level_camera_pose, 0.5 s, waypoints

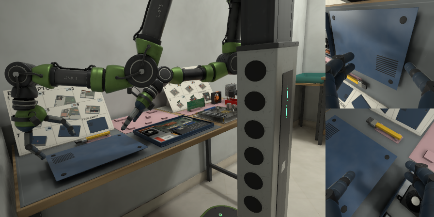R -164 250 840, -64 76 15, 19 -4 98, 95, tips 0 -57 145, 12 56 146, -12 56 147. L -377 245 647, 38 88 28, -70 48 -53, 96, tips 0 57 145, 12 -56 146, -12 -55 146. Base. Camera 343, -2 24 97, 100 9 0
R459563460436576515519496598095t500500500i500500500m500500500 L406561412538588528430548447096t500500500i500500500m500500500 B500500500

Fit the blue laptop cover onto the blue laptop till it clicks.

R456561453457589487558539572096i500500501 Lm500499500
